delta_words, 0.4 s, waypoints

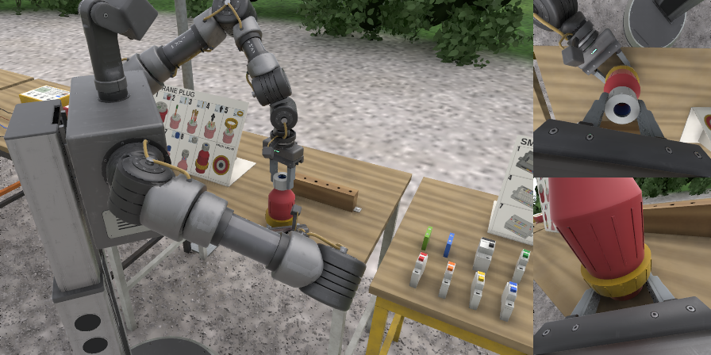R 45 808 1015, -15 38 91, 99 0 16, 69. L 43 652 1027, 0 100 0, -74 0 67, 48. Base. Camera 1684, 0 53 85, 100 0 0

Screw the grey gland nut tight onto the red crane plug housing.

R left 1 up 1 ccw 1 close 7 L left 1 up 1 cw 8 close 2 B500500500
